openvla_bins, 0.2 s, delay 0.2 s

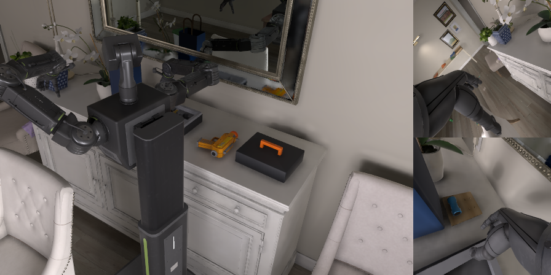R -261 -246 2147, -27 93 25, -12 -29 95, 28, tips 12 11 104, 13 68 105, 6 36 62, -8 34 55, -18 33 50. L -681 -203 1683, -4 82 57, 78 38 -50, 81, tips 13 10 103, 18 -89 104, 3 -90 105, -11 -90 102, -24 -88 86. Base. Camera 2078, 4 -82 -57

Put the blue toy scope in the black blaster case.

114 124 139 118 151 142 90 128 128 128 128 128 128 128 128 128 128 128 128 128 128 128 128 128 128 128 128 128 255 128 128 128 128 128 128 128 128 128 128 128 128 128 128 128 128 128 128
